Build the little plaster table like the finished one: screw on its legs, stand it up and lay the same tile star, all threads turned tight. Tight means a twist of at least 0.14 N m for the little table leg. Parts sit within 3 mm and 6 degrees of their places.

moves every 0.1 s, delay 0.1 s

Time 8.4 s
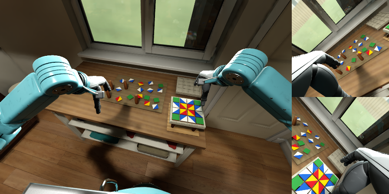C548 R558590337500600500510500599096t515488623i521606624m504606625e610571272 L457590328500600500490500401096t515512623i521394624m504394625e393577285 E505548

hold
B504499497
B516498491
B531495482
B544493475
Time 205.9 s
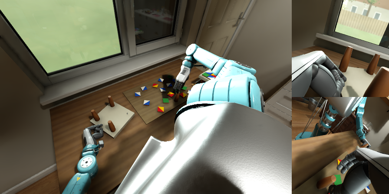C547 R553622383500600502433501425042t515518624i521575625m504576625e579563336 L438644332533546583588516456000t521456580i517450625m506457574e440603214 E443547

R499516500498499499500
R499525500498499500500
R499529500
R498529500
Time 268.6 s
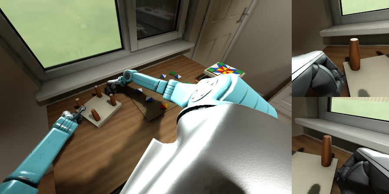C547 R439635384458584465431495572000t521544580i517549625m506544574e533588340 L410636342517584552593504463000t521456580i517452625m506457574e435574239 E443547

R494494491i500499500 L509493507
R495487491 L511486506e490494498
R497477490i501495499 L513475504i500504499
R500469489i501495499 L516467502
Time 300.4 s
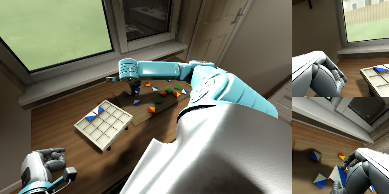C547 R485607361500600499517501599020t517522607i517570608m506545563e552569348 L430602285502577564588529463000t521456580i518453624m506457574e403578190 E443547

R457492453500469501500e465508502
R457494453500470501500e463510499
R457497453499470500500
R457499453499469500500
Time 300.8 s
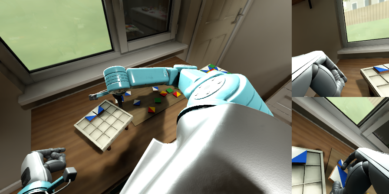C547 R467604341501600499472501596020t517522607i517570608m506545563e537574348 L430601285502577564588529463000t521456580i518453624m506457574e403577190 E443547

R458502454499469500500
R459506455499470501500
R462509458499473501500
R471512467500479501500e479505492
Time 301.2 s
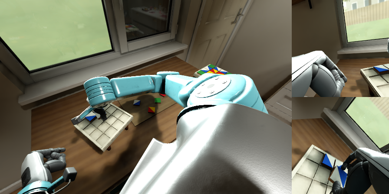C547 R449605322502600499433502574020t517522607i517570608m506545563e521579344 L430602285502577564588529463000t521456580i518453624m506457574e403578190 E443547

R481513478500485500500
R490509490
R497503497499498501500
hold
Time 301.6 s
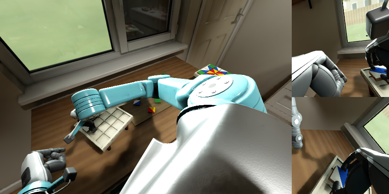C547 R440609312502600500418502557020t517522607i517570608m506545563e514581342 L430601285502577564588529463000t521456580i518453624m506457574e403578190 E443547

hold
hold
R500503501497500500500
R500505501495500501500
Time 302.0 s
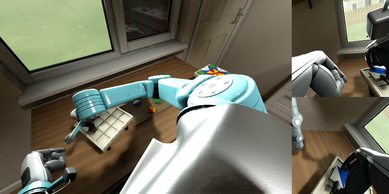C547 R440609312501600499418502557020t517522607i517570608m506545563e515581342 L430601285502577564588529463000t521456580i518453624m506457574e403577190 E443547

R501507501496500501500
R500507501
R500506500
R500505500t500504498i501495499
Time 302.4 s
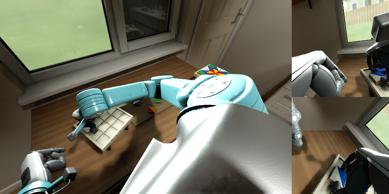C547 R440612312500600494418504557020t517522607i517570608m506545563e518582342 L430601285502577564588529463000t521456580i518453624m506457574e403578190 E443547

Rt500501500i500498500
Rt500499500i500501500
Rt500498500
Rt500497500i500502500
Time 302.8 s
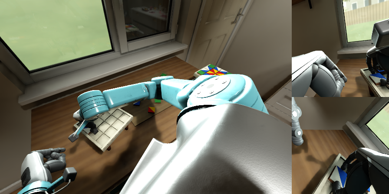C547 R440613312500600494418504557021t517522607i517570608m506545563e518582342 L430601285502577564588529463000t521456580i518453624m506457574e403578190 E443547

R500501500t500498500i500503500m500500501
R500499500t500500499m500499506
R500492500m500498507
R500483500t499499500i499503500m500499507
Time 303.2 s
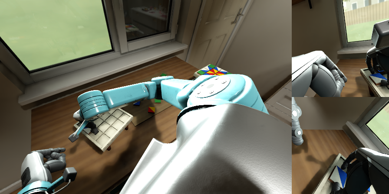C547 R440613312500600494418504557024t517519607i517573608m506544565e518582342 L430601285502577564588529463000t521456580i518453624m506457574e403578190 E443547

R500476500m500500506
R500474500t500498500
R500483500
hold
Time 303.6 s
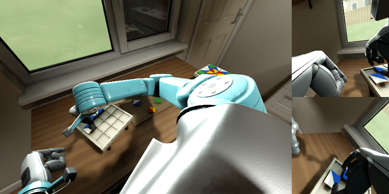C547 R440604312500600494418504557026t516518607i516576608m506543573e515579343 L430601285502577564588529463000t521456580i518453624m506457574e403578190 E443547

R500499500i500500499
Rm500500501
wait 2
L498500499 B499499500
L497500499 B498497500
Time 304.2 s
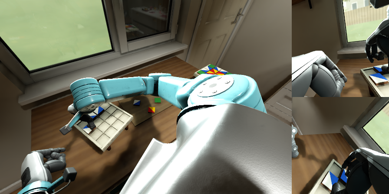C547 R440603312500600494418504557027t516517606i516576607m506543574e515579343 L430601285502577564588529463000t521456580i518453624m506457574e403578190 E443547

L496500498 B497495500
L494500497 B497494500
L492500496 B496493500
L491500496 B495492500
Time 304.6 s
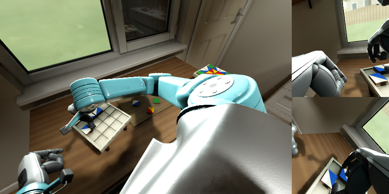C547 R440603312500600494418504557027t516517606i516576607m506543574e515579343 L428602284502577564588529463000t521456580i518453624m506457574e402577188 E443547

L490500496 B494491500
L489500495 B493490500
L487500494 B493489500
L487500493 B493488500
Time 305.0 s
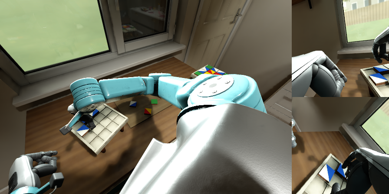C547 R440603312500600494418504557027t516517606i516576607m506543574e515579343 L424602282502577564588529463000t521456580i518453624m506457574e401575183 E443547

L486500493e496492487 B492487500
L486500493e496491487 B492487500
L485500493e497492486 B492487500
L485500493e498493486 B492487500
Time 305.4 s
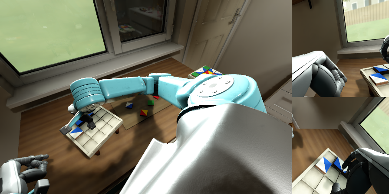C547 R440603312500600494418504557027t516517606i516576607m506543574e515579343 L418601279502576564588529463000t521456580i518453624m506457574e399572177 E443547

L484500493e498493486 B491486500
L485500493e499493486 B491486500
L485500493e499493486 B492486500
L485500493 B492487500
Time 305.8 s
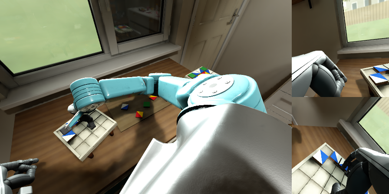C547 R440603312500600494418504557027t516517606i516576607m506543574e515579343 L411601276502577564588529463000t521456580i518453624m506457574e398569171 E443547

L485500493 B492487500
L487499493 B492488500
L488500494 B493489500
L488501495 B494490500
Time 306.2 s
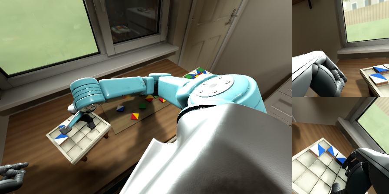C547 R440603312500600494418504557027t516517606i516576607m506543574e515579343 L405601273502577564588529463000t521456580i518453624m506457574e398567166 E443547

L489500495 B494490500
L491500495 B495491500
L493500496 B496493500
L493501497 B496495500
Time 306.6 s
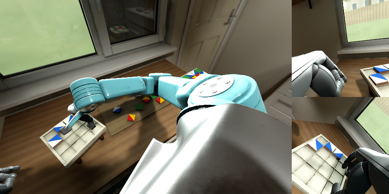C547 R440603312500600494418504557027t516517606i516576607m506543574e515579343 L401601271502576564588529463000t521456580i518453624m506457574e398565162 E443547

L494500497 B497496500
L497499498 B498497500
hold
hold
